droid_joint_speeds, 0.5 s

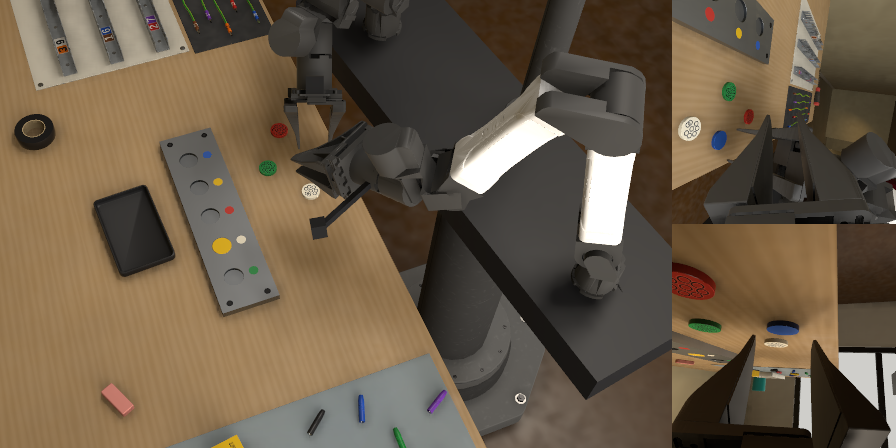R joints 21 -10 160 -8 63 -30, 285 -151 27, 35 62 -70, -88 48 0, 47. L joints 43 11 142 -39 63 -97, 368 -46 136, 27 -89 -36, 17 -32 93, 22. Camera 771 685 1231, -30 -47 -83, -86 50 3

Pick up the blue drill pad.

[0.05, 0.23, 0.00, -0.25, 0.04, 0.06, 0.38, 0.00, 0.00, 0.00, 0.00, 0.00, 0.00, 0.71]
